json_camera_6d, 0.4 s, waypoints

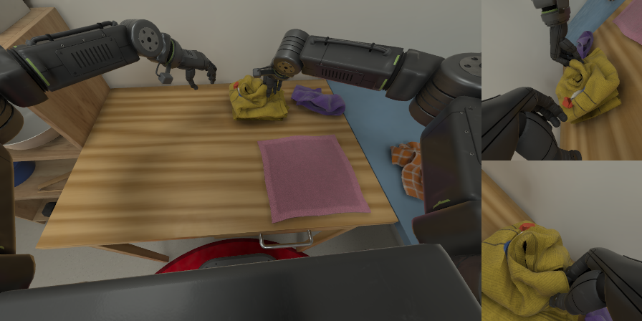R 89 -225 616, 0 54 84, -14 -83 53, 0, tips 12 33 105, 18 44 106, 4 42 106, -11 38 102, -23 40 92. L -113 -236 569, 4 31 95, -88 45 -11, 40, tips 12 -13 104, 18 -65 106, 4 -66 105, -10 -66 102, -23 -68 92. Base. Head -6 57. Camera 1265, 0 -54 -84
{"right": {"position": [0.089, -0.225, 0.616], "rotation": [-0.990, 0.117, -0.079, -0.141, -0.835, 0.532], "gripper": 0.000, "thumb": [0.012, 0.033, 0.105], "index": [0.018, 0.044, 0.106], "middle": [0.004, 0.042, 0.106], "ring": [-0.011, 0.038, 0.102], "little": [-0.023, 0.040, 0.092]}, "left": {"position": [-0.113, -0.236, 0.569], "rotation": [0.467, 0.833, -0.296, -0.884, 0.454, -0.114], "gripper": 0.040, "thumb": [0.012, -0.013, 0.104], "index": [0.018, -0.065, 0.106], "middle": [0.004, -0.066, 0.105], "ring": [-0.010, -0.066, 0.102], "little": [-0.023, -0.068, 0.092]}, "base": [0.000, 0.000, 0.000], "head": [-0.100, 1.000]}

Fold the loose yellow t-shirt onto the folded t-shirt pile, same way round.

{"right": {"position": [0.088, -0.225, 0.618], "rotation": [-0.990, 0.117, -0.079, -0.141, -0.835, 0.532], "gripper": 0.000, "thumb": [0.016, 0.058, 0.094], "index": [0.016, 0.029, 0.099], "middle": [0.004, 0.034, 0.102], "ring": [-0.011, 0.038, 0.102], "little": [-0.023, 0.040, 0.092]}, "left": {"position": [-0.113, -0.236, 0.569], "rotation": [0.466, 0.833, -0.296, -0.884, 0.454, -0.114], "gripper": 0.040, "thumb": [0.012, -0.013, 0.104], "index": [0.018, -0.065, 0.106], "middle": [0.004, -0.066, 0.105], "ring": [-0.010, -0.066, 0.102], "little": [-0.023, -0.068, 0.092]}, "base": [0.000, 0.000, 0.000], "head": [-0.100, 0.998]}
